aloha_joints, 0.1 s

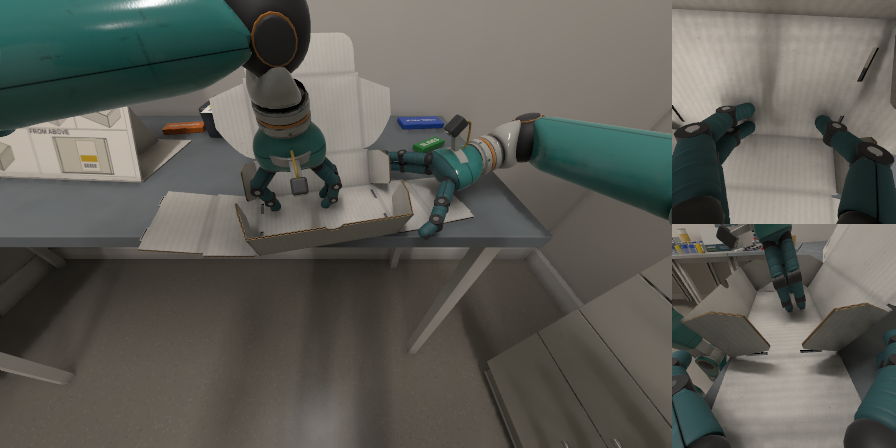R joints 50 24 -17 44 104 -91 -12, 497 -91 787, -20 93 -32, 98 20 -1, 126, tips 0 -101 126, 12 102 129, -12 102 128. L joints 62 30 -57 96 43 -91 -10, 486 59 781, 26 1 -97, -20 98 -4, 67, tips 0 44 145, 12 -40 146, -12 -41 147. Torso joints 468. Base. Head 0 45. Camera 187 0 1020, 71 0 -70, 0 -100 0
[1.084, 0.525, -1.003, 1.670, 0.756, -1.580, -0.173, 0.53, 0.000, 0.044, 0.145, 0.012, -0.040, 0.146, -0.012, -0.041, 0.147, 0.873, 0.426, -0.298, 0.767, 1.815, -1.588, -0.213, 1.00, 0.000, -0.101, 0.126, 0.012, 0.102, 0.129, -0.012, 0.102, 0.128, 0.468, 0.000, 0.000, 0.000, -0.001, 0.783]

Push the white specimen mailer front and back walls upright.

[1.073, 0.526, -1.009, 1.661, 0.750, -1.559, -0.178, 0.52, 0.000, 0.042, 0.145, 0.012, -0.042, 0.147, -0.012, -0.041, 0.147, 0.866, 0.419, -0.299, 0.802, 1.809, -1.570, -0.191, 1.00, 0.000, -0.102, 0.125, 0.012, 0.102, 0.128, -0.012, 0.102, 0.128, 0.466, 0.000, 0.000, 0.000, -0.001, 0.782]
